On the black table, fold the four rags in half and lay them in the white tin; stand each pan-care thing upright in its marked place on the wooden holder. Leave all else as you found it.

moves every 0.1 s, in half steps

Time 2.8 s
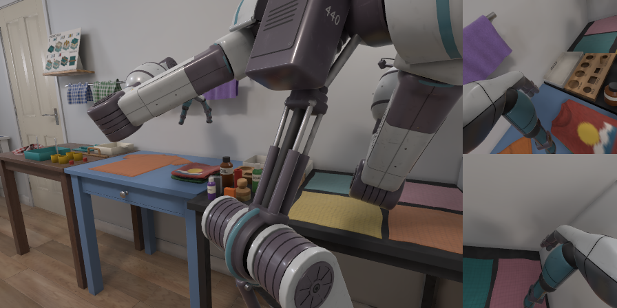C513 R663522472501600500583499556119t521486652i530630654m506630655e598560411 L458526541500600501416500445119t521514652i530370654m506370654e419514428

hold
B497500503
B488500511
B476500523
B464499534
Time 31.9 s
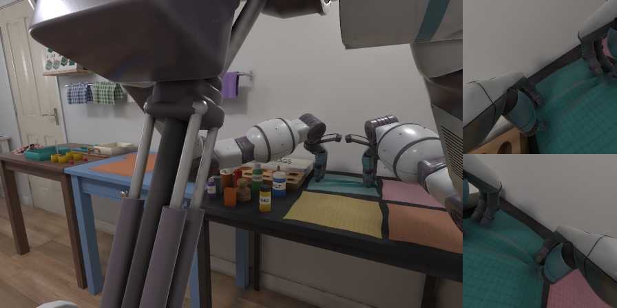C513 R634585485500600500546500589007t522545652i530573654m506571654e616553349 L592585506501600501454502411031t521468653i530416654m506417655e473548440

hold
hold
Lm500499500
Lt500500501
hold
Lm500499501
hold
Lt500502500
L501506501
hold
hold
Lm500498500
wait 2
Rt500501500i500499500
Rt500504499i500497499m500499499
Rt500507498i500495499 Lt501502501
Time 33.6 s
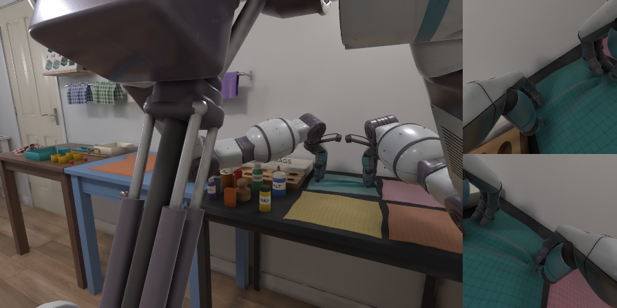C513 R634585485500600500546500589005t522546652i530571653m506571654e616553349 L592585506501600501454501411031t521468653i530416654m506416654e473548440

Rm500498499
Rm500499500
Rt500502500i500499500 L500506500
hold
Rt500501500
R501506501t500500501i500501500 Lm500499501
Rt500499501
Rt500498501i500501501m500500501
Ri500501501 Lm500500501
hold
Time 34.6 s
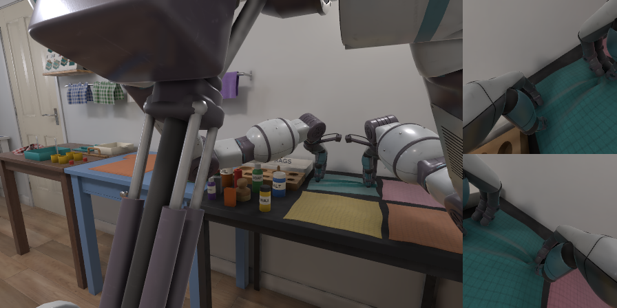C513 R634585485500600500546500589000t522549652i530569654m506570654e616553349 L592584506501600501454501411031t521468654i530416654m506416655e473548440

Lt500503500
R500506500
Lm500499500
hold
L500506500t500501500
Rt500497500
hold
hold
Rt500499501 Lt501500500
Rt500499501
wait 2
Lt500499500
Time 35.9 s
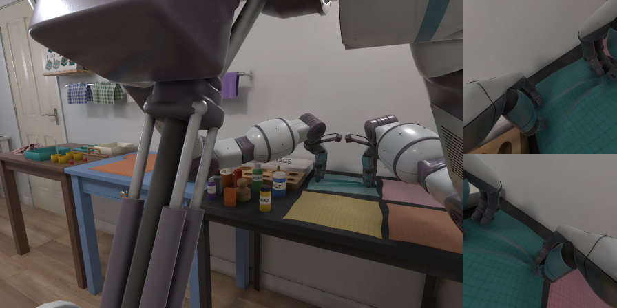C513 R634585485500600500546500589002t522547653i530570654m506570654e616553349 L592585506501600501454501411032t522468653i530416654m506416654e473548440

Lm500500499
hold
hold
hold
Lm500500501
hold
hold
hold
Lt500499500
L500508500
R500504500
R500506500 L501506501
hold
hold
L500506500t500498500
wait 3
Lm500501500
hold
L501504501
hold
L501506501
hold
Rt500505498i500497499m500498499 Lt500498499
Rt501514495i500491497m500495498
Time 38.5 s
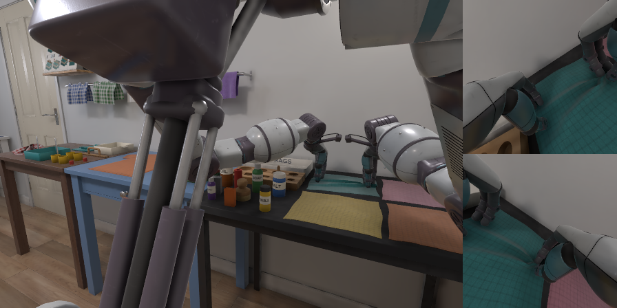C513 R633585485500600500546500589000t522548652i530568654m506569654e616553349 L592585506501600501454501411031t521468653i530416654m506416655e473548440

R501506501t503524490i499485494m501492496
Rt503525489i499484493m501492496 L500504500
Rt503524490
Rm500495498 L500506500t500501500
Rt504524490
hold
Lt500502501m500499500
R501506501t504525490
hold
Rm500495498
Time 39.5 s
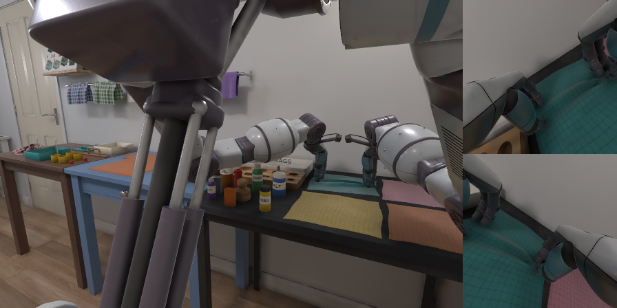C513 R633585485500600500546500589000t521550652i529568654m506565653e616553349 L592585506501600501454501411030t522466653i530416654m506416654e473548440

Ri500483493
Rm500494497 Lt499503501
Lt499504501
hold
R500506500m501495498
hold
Ri498482493 Lt500505500
Rt503525489
hold
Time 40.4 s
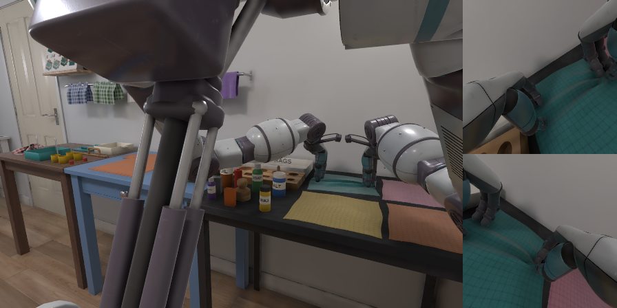C513 R633585485500600500546500589000t521550652i529568654m506563652e616554349 L592585506501600501455501411031t521468653i530416654m506416654e473548440

Lt500505501m499500501
R503506500
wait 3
Lt500502500m500499500
R503504500
Lm501499500
R503506500 Lt500501501
Rm500495497
hold
L500506500
Rt504526489m501495498 Lt499501500
hold
hold
Ri500482492
hold
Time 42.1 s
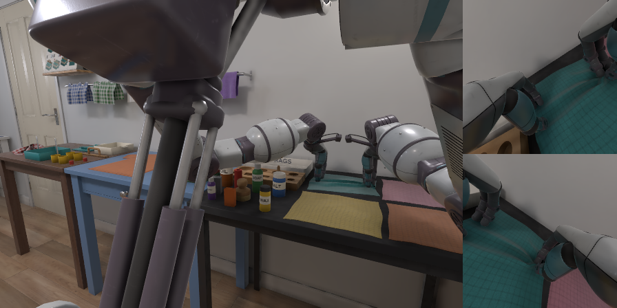C513 R634585485500600500546500589000t522550652i530568654m506563653e616553349 L592585506501600500454501411032t522469654i530416654m506416654e473548440

hold
Lm499500501
Lt499500500
hold
hold
hold
Lm500499500
hold
hold
Lm501500500
Lt500500499
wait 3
Lt500499500
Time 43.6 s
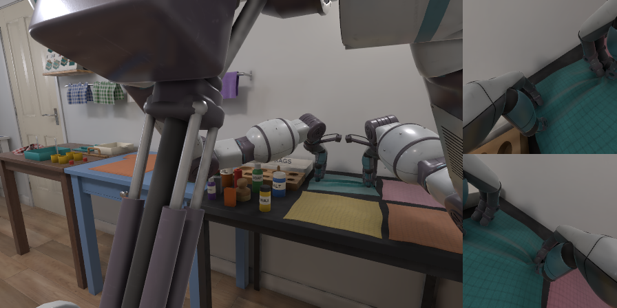C513 R634585485500600500546500589000t522550652i531568654m506564653e616553349 L592585506501600501454501411031t521468653i530416654m506416654e473549440

hold
hold
Lt500499501m499500500
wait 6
L501508501t500501500
Lm501500500
hold
hold
hold
L501502501500500500500
hold
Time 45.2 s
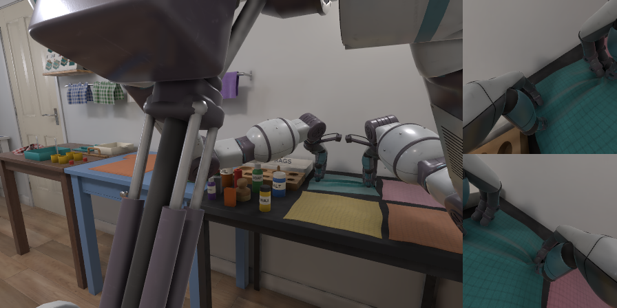C513 R634585485500600500546500589000t522550652i531568654m506564653e616553349 L592585506501600500454501411031t521468653i530416654m506416654e474548440

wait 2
Li500499500m499499500
Lt500504499i500496500m499495500
Lt500508499i500494500m499492500
Li500495500m500494500
Lt500504500
Lt500500501m501498501
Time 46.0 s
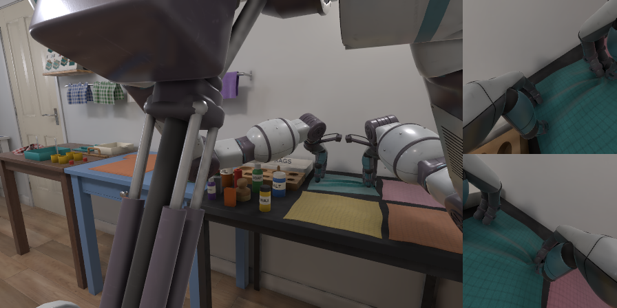C513 R634585485500600500546500589000t522550652i531568654m506564653e616553349 L592585506501600500454501411045t521475653i530410654m506410654e474548440

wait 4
Lt500496500i500502500m500502500
L500504500t500494500i500505500m500505500
L500506500t500494500
Lt500494500i500505500m500505500
L500508503t500493499i500505500m500505500
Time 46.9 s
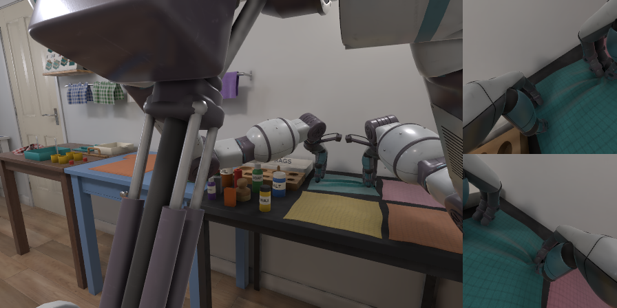C513 R634585485500600500546500589000t522550652i531568654m506564653e616553349 L592584506501600500454501411037t521472654i530415654m506414655e474548440

Lt500498499m500505500
Li500505500m500505500
Li500505500m500506500
L500506500i500505500
Li500505500m500500499
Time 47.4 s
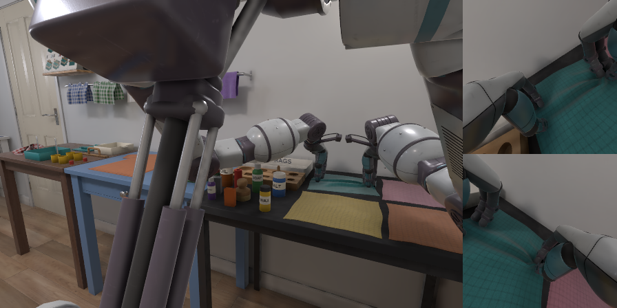C513 R634585485500600500546500589000t522550652i531568654m506564653e616553349 L592584507501600501454501411029t521471653i530423655m506419655e474548440

L499508499i500505500
Li500505500
Li500506499
L500508500t500498500i500503499
Lt501486497i500510496m500504499
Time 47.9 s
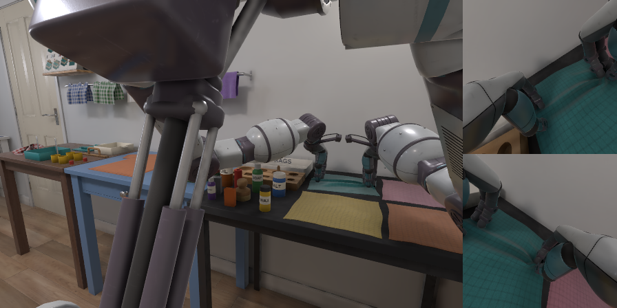C513 R634585485500600500546500589000t522550652i531568654m506564653e616553349 L592585507502600501454501411026t521470653i530427655m506419654e473549440

Lt502476494i500516494m500507498
Lt503470491i499517493m500509497
Li499512495m500508497
Lt502485495i499511496m500505499
L500506500t503487496i500512496m500503500
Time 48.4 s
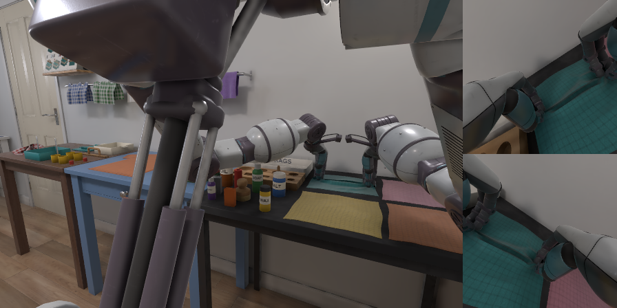C513 R634585485500600500546500589000t522550652i531568654m506564653e616553349 L592585506501600500454501411000t521450648i529437652m506429651e474549440

Lt503486496i500514495m500503500
Lt503485495i500515494m500504499
Lt503484495i500516494m500504500
Li500517493m500504500
Lt504483494i499518493m500503500
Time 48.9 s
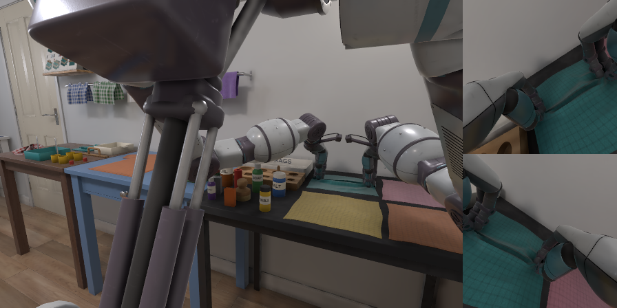C513 R634585485500600500546500589000t522550652i531568654m506564653e616553349 L592584506501600501454501411000t520449650i529438653m506435651e474548440

Lt504482493m500504499
Li498518492
Lt503483493i493514494m500503499
L497508503i495515493
Li497518492m500503500
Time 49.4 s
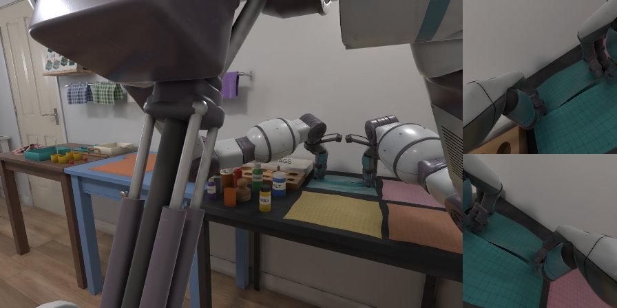C513 R634585485500600500546500589000t522550652i531568654m506564653e616553349 L592585506501600501454501411000t518446649i530441654m506436651e474549440

Lt506483494
Lm500504499
R499500501 L497504503t506482493
R499492501 L497496503t506481492m501505498
R501482501 L499486501
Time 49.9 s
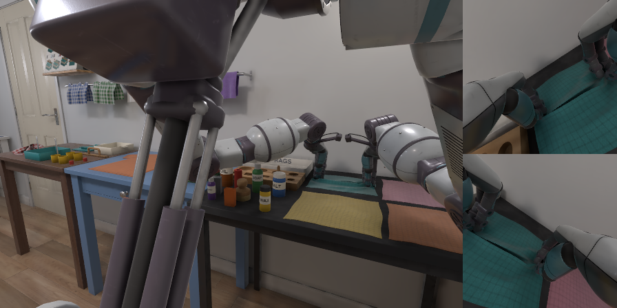C513 R633585485500600500546500589000t522551652i531568654m506564653e616553349 L592584506501600500454501411000t518445649i531441654m506436652e474548440

R501472501 L500476500
R500464500 L500466500i497517492
R500458500 L499460499
R501458501 L500458500
R500468500 L500468500
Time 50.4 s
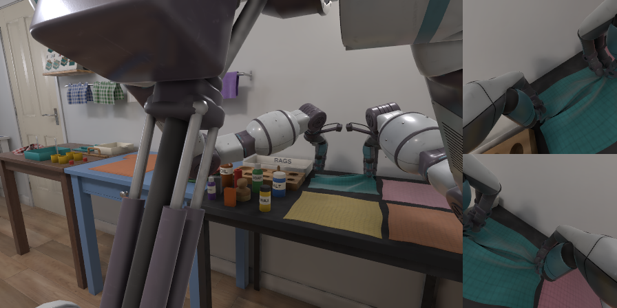C513 R634575485501600500546500589000t522551652i531568654m506564653e618551351 L592575506501600501454501411000t517445649i530441654m506436653e474546442

R500486500 Li499514492
hold
Lm500506497
L500500500t506487495i500511494m500504498
R500500500 Lt505494498i501507497m500502499
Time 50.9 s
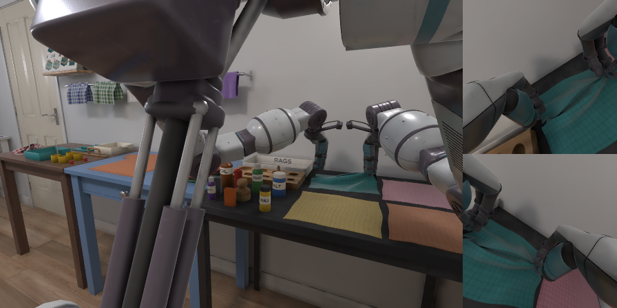C513 R634573485500600500546500589000t522551652i531568654m506564653e618551352 L592573506501600500454501411000t517444649i530439653m506435653e474546443

Lt504502500i501502499m500499500
Lt502509502i500497501m499497501
Lt502509502i500497501
Li500497501m500498501
Lt502500500i500501500m500501500
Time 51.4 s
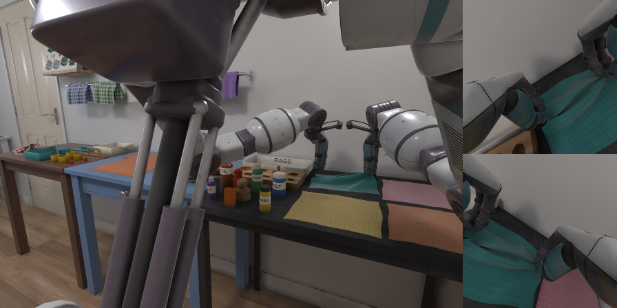C513 R634573485500600500546500589000t522551652i531568654m506563653e618551352 L592573506501600500454501411000t520453651i531436654m505432654e474546443

L500502500t500506501i500489501m500494501
L500504500t500509502i500486501m500490501
L501506499t500512502i499485501m500488501
L500510497t501512501i499487500m500489500
L500512497t501510501i499490500m500491500
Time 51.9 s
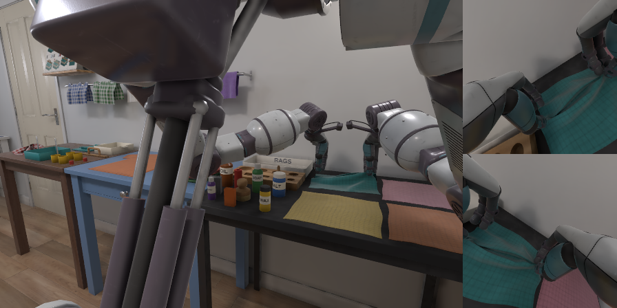C513 R634573485500600500546500589000t522551652i531568654m506563653e618551352 L592575506501600500454501411028t520466653i530418655m505418655e474546442

L500514497t501506500
L501516496t501502500i500498499
L501518496i500500499
L501516496
L500516497
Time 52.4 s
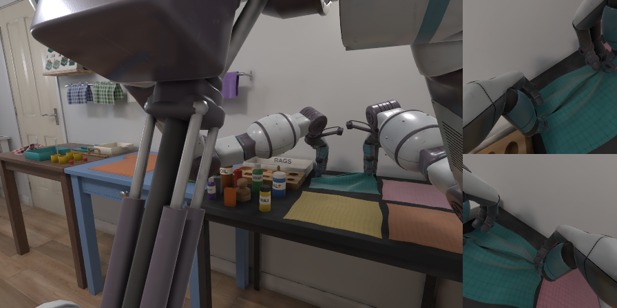C513 R634573485500600500546500589000t522551652i531568654m506564653e618551352 L592579505501600500454501411035t521470653i530414654m505414655e474548441

L500516497
L500516497500500503500
L500512497
L500510497
hold
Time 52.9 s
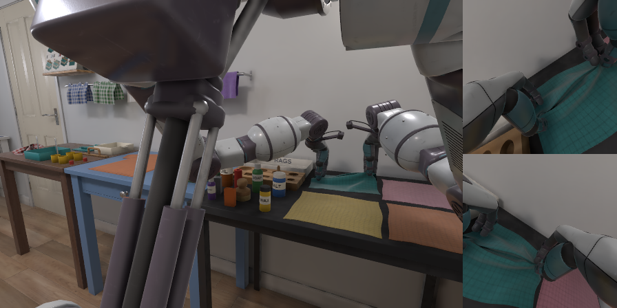C513 R634573485500600500546500589000t522551652i531568654m506563653e618551352 L592582504500600500454500411035t521470653i530414654m505414655e474549440

hold
L500500500
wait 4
L501500499
hold
hold
hold
L500502500
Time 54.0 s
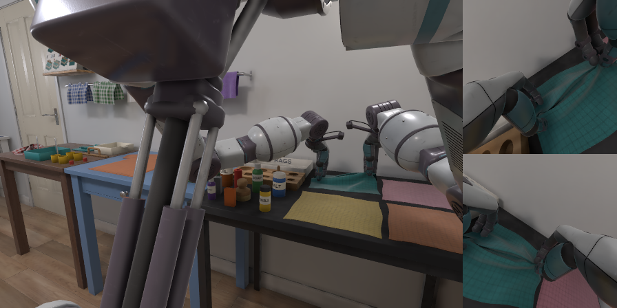C513 R634573485500600500546500589000t522551652i531568654m506563653e618551352 L593582504500600500454500411035t521470653i530414654m505414655e475549440

L500504500
L500504500
L500504500
L500504500
L500506500
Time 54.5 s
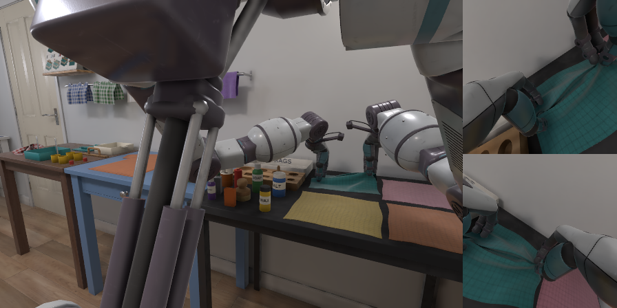C513 R634573485500600500546500589000t522551652i531568654m506563653e618551352 L592583504500600500454500411035t521470653i530414654m505414655e474549439

L500504500
L500504500
L500504500
L500506500
hold
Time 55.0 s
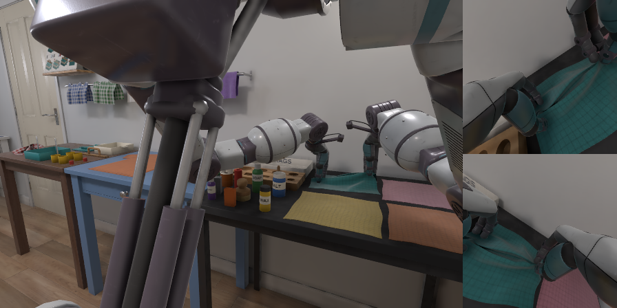C513 R634573485500600500546500589000t522551652i531568654m506563653e618551352 L592584504500600500454500411035t521470653i530414654m505414655e474549439

Lm501500499
hold
Lm501500500
hold
Lt500504500i500496500m500496500
Lt500509500i499491500m500492500
Lt500514500i499486500m500487500
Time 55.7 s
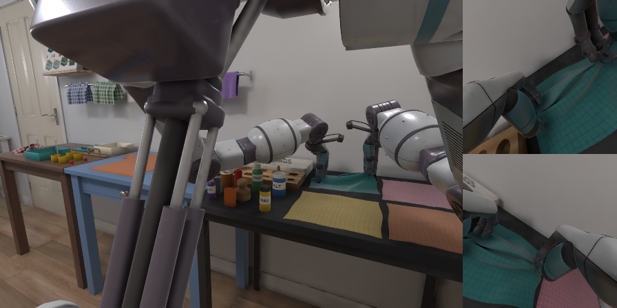C513 R634573485500600500546500589000t522551652i531568654m506563653e618551352 L592585504500600500454500411045t521475653i530409654m506409654e474550439

L500502500t500517500i499483500m500484500
Lt500512500i500482500m500482500
Lt500509500i500485499m499481499
Lt500504500i501496500m499486499
Li501502500m499490500
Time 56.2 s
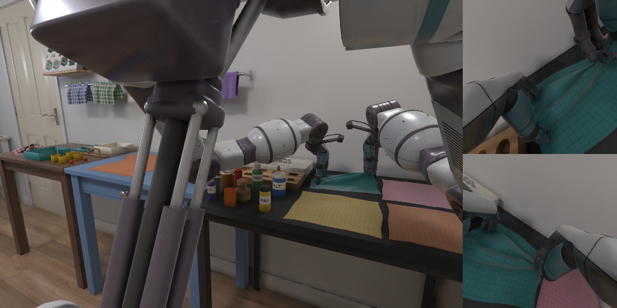C513 R634573485500600500546500589000t522551652i531568654m506563653e618551352 L592585504500600500454500411083t521490653i530389654m505384653e474550439

Lm500497501
L500502500t500502500i500503500m500501501
L500504500t500496500i500503500m500499501
Lt501492500i500504501m500502501
Lt501488500i500506501m501504501
Lm501505500
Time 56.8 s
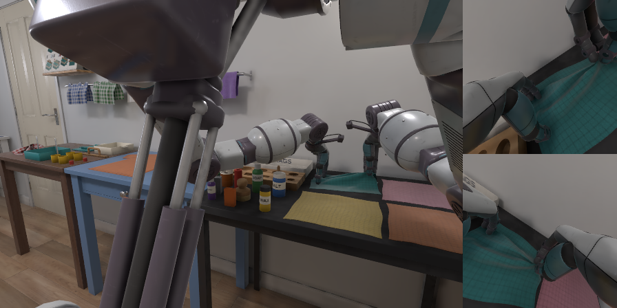C513 R634573485500600500546500589000t522551652i531568654m506563653e618551352 L592585504500600501454501411075t522486653i530396655m505384654e474550439

Lt500495500
Lt500498500m500504500
Lt500499500m500503500
hold
Lt499500500i500501499
L500500500500500500500
L500498500
L500494500
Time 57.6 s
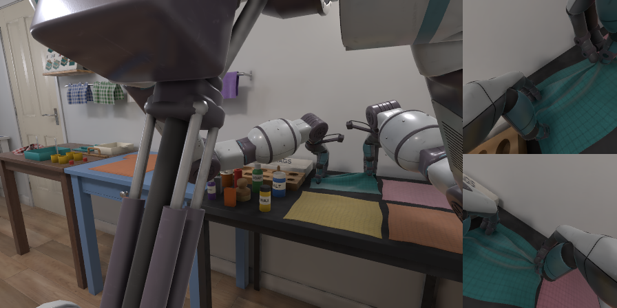C513 R634573485500600500546500589000t522551652i531568654m506563653e618551352 L592585504500600501454501411069t521483653i530398654m506389654e474550439

L500484500
L501478501499500499500t500506500i500497500m500505500
L501480501t500508500i500494500m500503500
L500488500
L500494500
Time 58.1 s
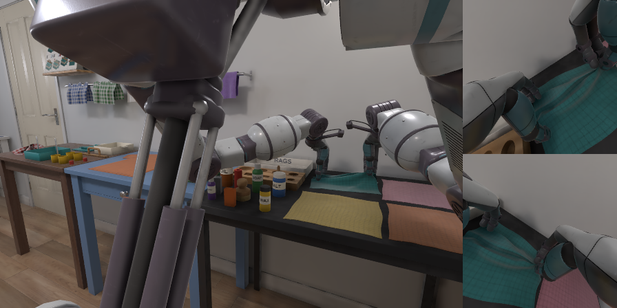C513 R634573485500600500546500589000t522551652i531568654m506563653e618551352 L593580504501600500454501411076t521490653i530393654m506393654e475549440

hold
hold
Lt501499500i500502500
Lt501495500i500505500m500504500
Lt500492500i500509500m500507500
Lt500490500i500510500m500510500
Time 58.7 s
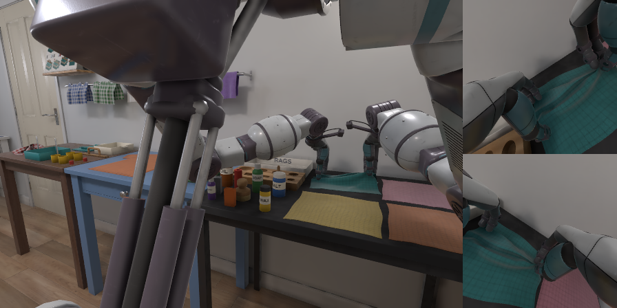C513 R634573485500600500546500589000t522551652i531568654m506563653e618551352 L593580504501600500454500411066t521485653i530400654m506398654e475549440

Lt500489500i500511500m500511500
Lt500490500i500511500m500511500
Lt500491500i500511500m500511500
Lt500491500i500511500m500511500
Lt500491500i500503500m500504500
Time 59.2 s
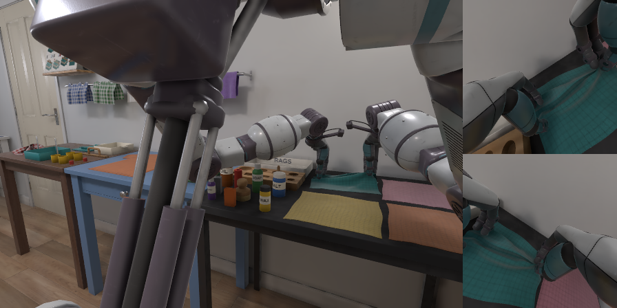C513 R634573485500600500546500589000t522551652i531568654m506563653e618551352 L593580504501600500454500411037t522472653i530415654m506414654e475549440

Lt500497500i500503500m500504500
Lt500497500i500502500m500503500
Lt500498499i500502500m500501500
Lt501490498i500506499m500503499
Lt500501500i500499500m500499500
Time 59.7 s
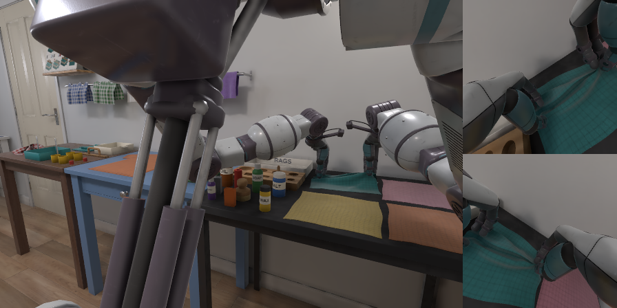C513 R634573485500600500546500589000t522551652i531568654m506563653e618551352 L593580504501600500454500411022t522462652i530421654m506419654e475549440

Lt500496500i500502500m500502500
Lt499503501i500498501m500500501
Lt500498500i500502500
Lt499503500i500499500
Li500499500
L501498501
hold
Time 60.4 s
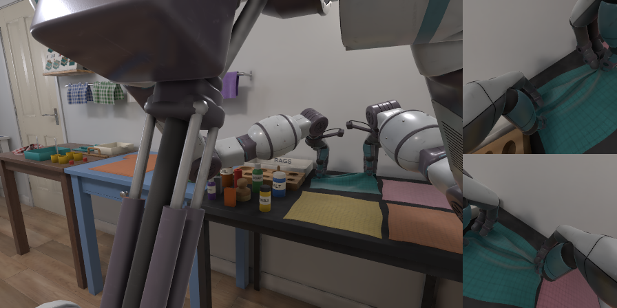C513 R634573485500600500546500589000t522551652i531568654m506563653e618551352 L593580504501600500454500411026t521465653i530419654m506418655e475549440

hold
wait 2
L501500501
hold
L501498501500498503500
hold
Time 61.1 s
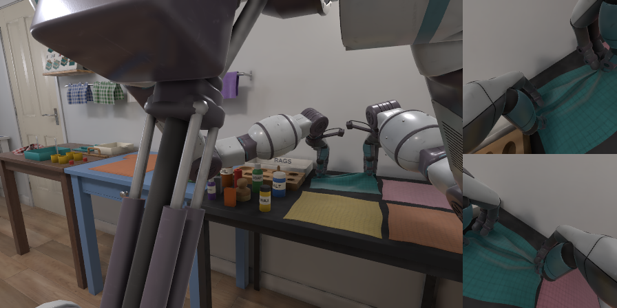C513 R634573485500600500546500589000t522551652i531568654m506563653e618551352 L593580505500600500455500411026t521466653i530419654m506418655e476548440

L501498501500500500500
hold
hold
hold
hold
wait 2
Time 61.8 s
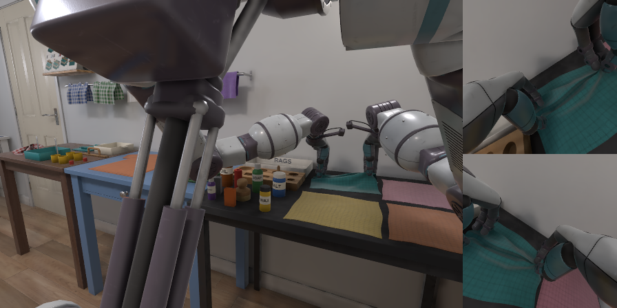C513 R634573485500600500546500589000t522551652i531568654m506563653e618551352 L593579505500600500455500411026t521466653i530419654m506418655e476548440

L500504500
L500510500
L501516499
L501518499
L500516500
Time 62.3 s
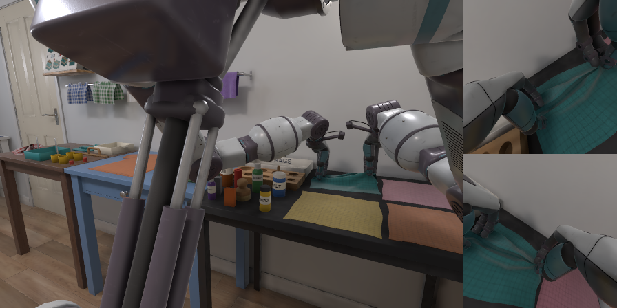C513 R634573485500600500546500589000t522551652i531568654m506563653e618551352 L593583505500600500455500411026t521466653i530419654m506418655e476549439

L501512501
hold
hold
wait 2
L500502500
L500504500
